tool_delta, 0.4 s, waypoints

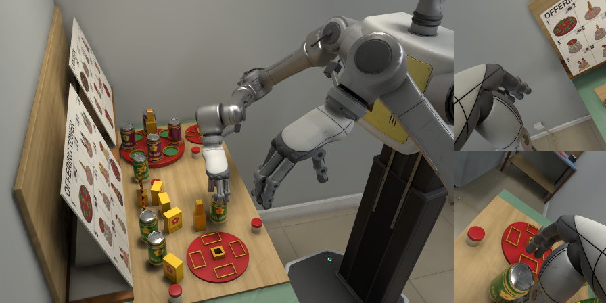R 7 816 920, -1 100 0, 19 0 -98, 70, tips 12 8 134, 25 94 136, 7 94 135, -11 44 71. L 124 433 515, 0 100 0, 90 0 43, 104, tips 9 10 133, 25 -112 135, 7 -113 135, -11 -113 131. Base. Camera 948, 2 59 81, 100 -4 0

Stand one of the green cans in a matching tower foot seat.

R499502532501501501490t501505500i500495500m500493500r500500500 L500500500 B500500500
